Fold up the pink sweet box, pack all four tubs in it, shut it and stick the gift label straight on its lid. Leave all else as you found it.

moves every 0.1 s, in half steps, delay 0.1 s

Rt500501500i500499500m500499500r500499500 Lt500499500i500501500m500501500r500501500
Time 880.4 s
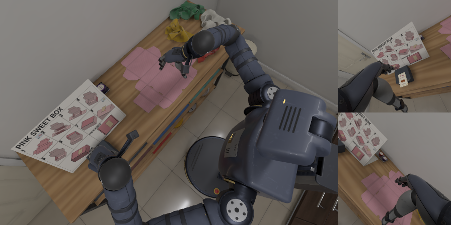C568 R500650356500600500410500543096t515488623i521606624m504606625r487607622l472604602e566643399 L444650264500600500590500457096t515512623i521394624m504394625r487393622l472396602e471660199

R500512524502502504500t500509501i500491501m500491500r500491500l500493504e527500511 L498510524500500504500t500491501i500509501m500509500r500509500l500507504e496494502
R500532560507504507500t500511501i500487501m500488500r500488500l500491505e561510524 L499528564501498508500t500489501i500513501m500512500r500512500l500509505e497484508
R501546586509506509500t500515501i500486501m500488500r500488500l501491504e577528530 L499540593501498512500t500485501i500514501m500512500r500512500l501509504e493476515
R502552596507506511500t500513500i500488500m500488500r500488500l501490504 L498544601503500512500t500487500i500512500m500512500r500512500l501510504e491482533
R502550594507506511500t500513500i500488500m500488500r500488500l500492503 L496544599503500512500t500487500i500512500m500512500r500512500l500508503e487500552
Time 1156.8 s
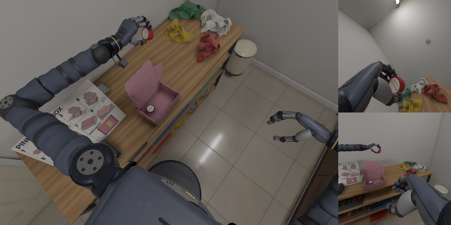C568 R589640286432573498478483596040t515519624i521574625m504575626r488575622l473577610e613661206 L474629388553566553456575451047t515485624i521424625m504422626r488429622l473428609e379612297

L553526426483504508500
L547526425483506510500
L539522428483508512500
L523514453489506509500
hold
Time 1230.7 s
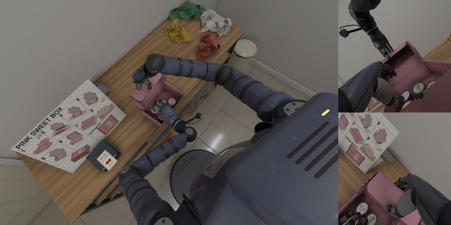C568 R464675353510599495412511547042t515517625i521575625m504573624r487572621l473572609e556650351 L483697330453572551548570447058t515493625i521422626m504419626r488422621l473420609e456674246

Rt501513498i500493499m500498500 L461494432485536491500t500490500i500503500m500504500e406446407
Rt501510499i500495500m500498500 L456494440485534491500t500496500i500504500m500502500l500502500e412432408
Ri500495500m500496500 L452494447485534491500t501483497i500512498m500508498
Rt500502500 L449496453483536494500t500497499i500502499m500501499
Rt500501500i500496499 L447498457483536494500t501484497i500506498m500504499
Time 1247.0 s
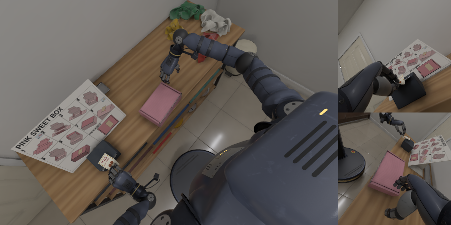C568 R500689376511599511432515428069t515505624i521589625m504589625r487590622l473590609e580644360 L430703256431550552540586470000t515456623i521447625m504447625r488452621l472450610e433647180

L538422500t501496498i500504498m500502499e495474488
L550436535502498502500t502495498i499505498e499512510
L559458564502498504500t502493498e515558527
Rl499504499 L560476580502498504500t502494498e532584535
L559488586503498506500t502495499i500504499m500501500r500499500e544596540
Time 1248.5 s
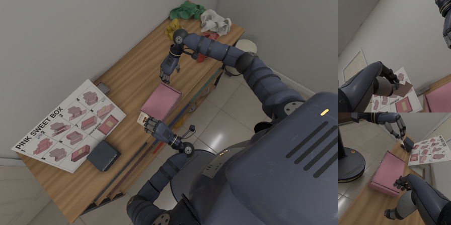C568 R500689376511599511432515428070t515504624i521589625m504589625r487590622l472592608e580644360 L473682311424541551533591477000t515457624i521447625m504448625r488449621l472450610e463686217

L557492589502498504500t502492498i499505498m500502500e559506588
L553498589t502491497i499506498e561500584
L548510592502500502500e560492578
L540522592e549480585
L532534593e537468591
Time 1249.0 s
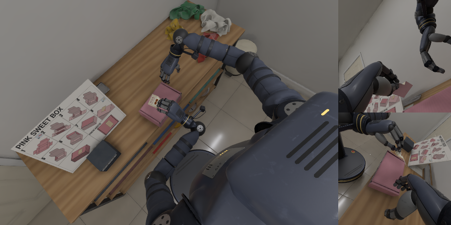C568 R500689376511599511432515428070t515504624i521589625m504589625r487590622l472592608e580644360 L487682336422537550531593480000t515457624i520446625m504448625r488449621l472450610e480687240

L521532570e527472570
L509516533
hold
Lt502493498
Lt502495498i500506498r500499500
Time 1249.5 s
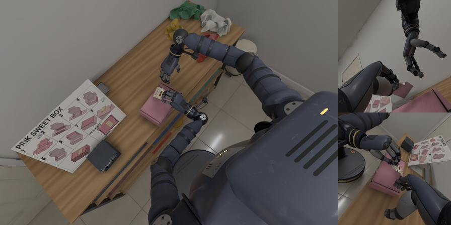C568 R500689376511599511432515428070t515504624i521589625m504589625r487590622l472592608e580644360 L490687347422537551531593480000t515457624i520447625m504448625r488449621l472450610e486682254

hold
L500502502498502502500i500505498m500501499
L504508498489506509500
L507516491480512518500
L509520487474516523500
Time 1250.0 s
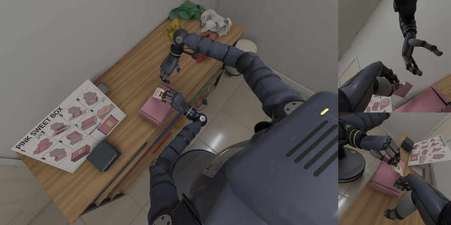C568 R500689376511599511432515428070t515504624i521589625m504589625r487590622l472592608e580644360 L491688347422536551526593474000t515458624i521447625m504448625r488448621l472450610e485682254

L507520489474516523500
L506522495478514518500
L504524500484510516500
L502516500491506509500
hold
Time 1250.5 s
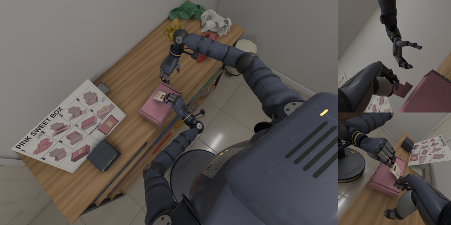C568 R500689376511599511432515428070t515504624i521589625m504589625r487590622l472592608e580644360 L492694346422533553506589454000t515458624i521447625m504448625r488448621l472450610e478683249

hold
hold
hold
R480506480 L500508500
R460510458 L502514500
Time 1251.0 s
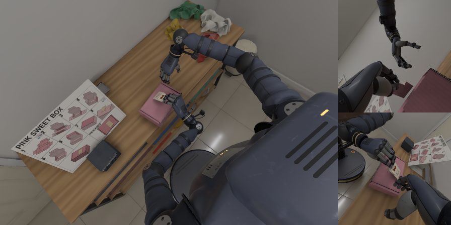C568 R499689376511599511432515429070t515504624i521589625m504589625r487590622l472592608e580644360 L492694346422533554505588454000t515458624i521447625m504448625r488448621l472450610e478683249

R450514447 L504516498
R453514451 L504516496
R459526454 L504516496
R468536461 L504514500
R481538474 L502510500
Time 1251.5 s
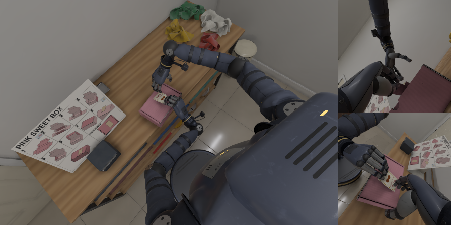C568 R488694363511599511432516428070t515504624i521589625m504589625r487590622l472592608e572648357 L493699345422533554505588454000t515458624i521447625m504448625r488448621l472450610e480684248

R490532485 L502504500
R495526494
R500520498
R502520500
R500518500
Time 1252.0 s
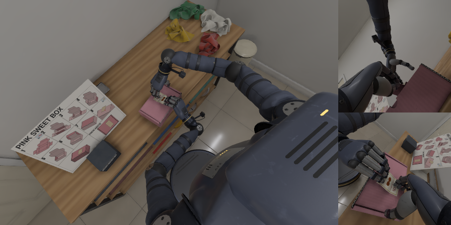C568 R486702360511599511432515428070t515504624i521589625m504589625r487590622l472592608e570651355 L493700345422533554505588454000t515458624i521447625m504448625r488448621l472450610e480684248

R500516500
hold
R502514502i500502501m500503501 Lt502493498i500506498m500501500
Lt502494498r500499500
Ri500503500 Lt502495499i500505498
